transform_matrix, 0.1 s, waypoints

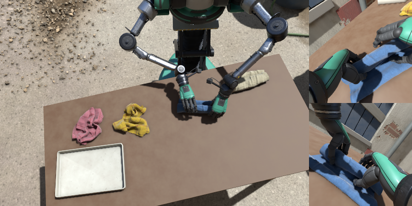R 580 -41 840, 56 24 -79, 80 11 59, 53, tips 15 13 125, 21 81 126, 4 80 125, -13 80 122, -28 82 109. L 596 55 821, -7 -23 -97, -97 24 1, 23, tips 17 -23 124, 21 -62 126, 4 -61 125, -12 -58 121, -28 -60 110. Base. Camera 1152 -166 2154, -42 -7 -91, 0 100 -7
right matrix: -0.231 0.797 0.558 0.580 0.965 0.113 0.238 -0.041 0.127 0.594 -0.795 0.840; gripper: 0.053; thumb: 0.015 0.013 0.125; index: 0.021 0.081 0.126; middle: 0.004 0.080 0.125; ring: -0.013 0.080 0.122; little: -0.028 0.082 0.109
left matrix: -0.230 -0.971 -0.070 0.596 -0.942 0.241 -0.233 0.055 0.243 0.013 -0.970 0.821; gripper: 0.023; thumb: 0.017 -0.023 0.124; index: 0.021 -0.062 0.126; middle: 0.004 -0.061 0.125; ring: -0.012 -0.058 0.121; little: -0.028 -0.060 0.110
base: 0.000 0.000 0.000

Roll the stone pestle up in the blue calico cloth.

right matrix: -0.195 0.912 0.361 0.582 0.962 0.107 0.250 -0.041 0.189 0.396 -0.899 0.837; gripper: 0.052; index: 0.021 0.080 0.126; middle: 0.004 0.079 0.125; ring: -0.013 0.081 0.122; little: -0.028 0.082 0.110
left matrix: -0.230 -0.970 -0.076 0.596 -0.942 0.242 -0.231 0.055 0.243 0.019 -0.970 0.823; gripper: 0.006; thumb: 0.018 -0.052 0.115; index: 0.020 -0.047 0.121; middle: 0.005 -0.055 0.123; ring: -0.013 -0.056 0.121; little: -0.028 -0.057 0.109
base: 0.001 0.000 0.000
